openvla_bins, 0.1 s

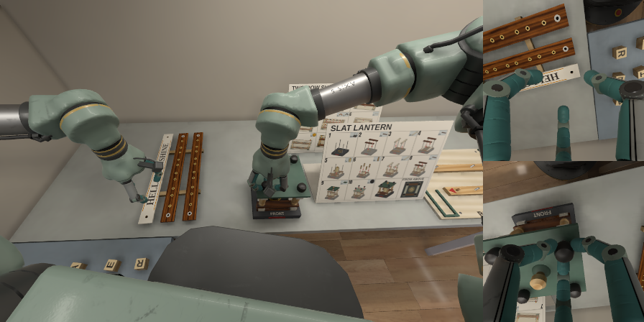R 72 69 515, 0 63 77, -77 -49 40, 21, tips 0 -18 146, 17 10 146, -16 9 146. L -275 73 497, 0 63 77, 32 73 -60, 62, tips 0 39 147, 34 -19 147, -34 -19 146. Base. Head 8 50. Camera 1430, 0 -63 -77

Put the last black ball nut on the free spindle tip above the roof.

128 129 129 128 128 128 10 128 128 128 128 128 128 128 128 128 128 128 128 128 128 128 110 128 128 128 128 128 128 128 128 128 128 128 128 128 128
